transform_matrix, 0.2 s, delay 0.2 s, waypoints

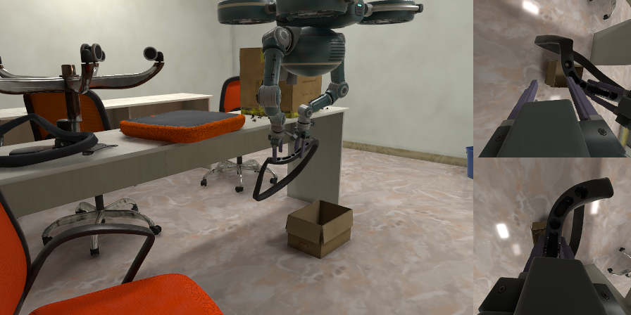R 134 -108 606, 16 -2 -99, 98 -9 16, 29. L 136 49 632, 35 -40 -85, 26 -83 50, 60. Camera -1031 1351 1075, 72 -64 -25, -67 -74 -1
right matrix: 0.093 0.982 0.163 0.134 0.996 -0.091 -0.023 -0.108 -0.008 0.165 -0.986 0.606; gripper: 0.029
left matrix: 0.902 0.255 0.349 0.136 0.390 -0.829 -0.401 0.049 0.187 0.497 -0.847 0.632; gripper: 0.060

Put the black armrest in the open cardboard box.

right matrix: 0.100 0.979 0.180 0.119 0.995 -0.098 -0.025 -0.150 -0.006 0.181 -0.983 0.607; gripper: 0.001
left matrix: 0.902 0.255 0.349 0.136 0.390 -0.829 -0.400 0.049 0.188 0.497 -0.847 0.632
